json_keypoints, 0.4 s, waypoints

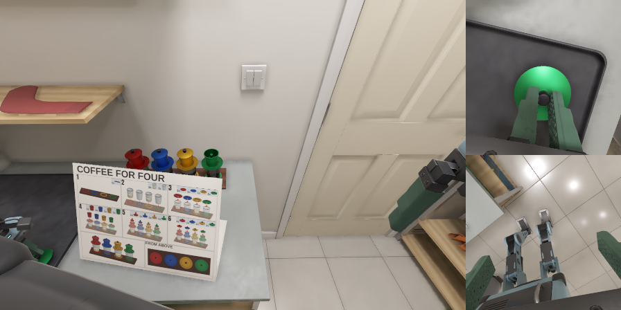R 300 -198 414, 0 0 -100, -14 -99 0, 110. L 213 644 34, 4 -16 -99, -96 -27 0, 12. Base. Head 15 40. Camera 137 22 618, 74 20 -64, 26 -97 0
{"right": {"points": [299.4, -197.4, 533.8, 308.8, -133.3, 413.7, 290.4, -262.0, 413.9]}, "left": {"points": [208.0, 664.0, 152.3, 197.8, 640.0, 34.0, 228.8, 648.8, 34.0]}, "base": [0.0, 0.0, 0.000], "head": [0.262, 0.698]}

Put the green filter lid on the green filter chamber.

{"left": {"points": [256.3, 601.0, 282.8, 251.5, 578.7, 164.5, 271.3, 583.4, 164.6]}, "head": [0.259, 0.698]}
